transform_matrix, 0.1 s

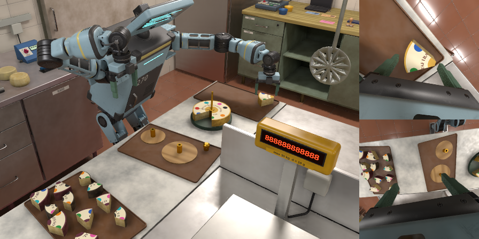R 320 -424 364, 0 0 -100, 0 100 0, 110. L 649 376 66, -1 0 -100, 90 43 0, 100. Base. Camera 1150 -1347 1003, -45 71 -54, 85 53 -1
right matrix: -1.000 -0.001 0.002 0.320 -0.001 1.000 0.000 -0.424 -0.002 0.000 -1.000 0.364; gripper: 0.110
left matrix: -0.429 0.903 -0.005 0.649 0.903 0.429 0.003 0.376 0.005 -0.003 -1.000 0.066; gripper: 0.100
base: 0.000 0.000 0.000

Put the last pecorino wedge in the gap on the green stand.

right matrix: -1.000 -0.001 0.002 0.320 -0.001 1.000 -0.001 -0.424 -0.002 -0.001 -1.000 0.364
left matrix: -0.433 0.902 -0.005 0.650 0.902 0.433 0.003 0.376 0.005 -0.003 -1.000 0.064
